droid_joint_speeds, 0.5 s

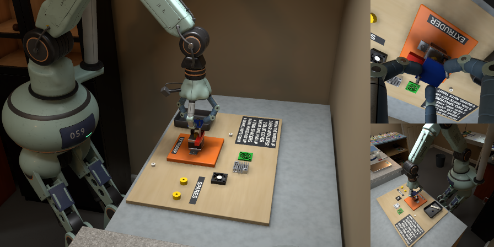R joints -18 27 103 -9 41 -88, 458 138 113, 4 -5 -100, -38 92 -6, 40, tips 0 -25 133, 26 12 133, -27 12 133. Torso joints 251. Base. Camera 1110 -698 717, -56 67 -49, 78 63 -3

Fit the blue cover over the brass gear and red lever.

[0.00, 0.05, 0.01, -0.01, -0.05, 0.01, 0.82, 0.000, 0.000, 0.000, 0.000, 0.000, -0.002, 0.000, 0.003, 0.000, 0.000, 0.000, 0.000, 0.000]
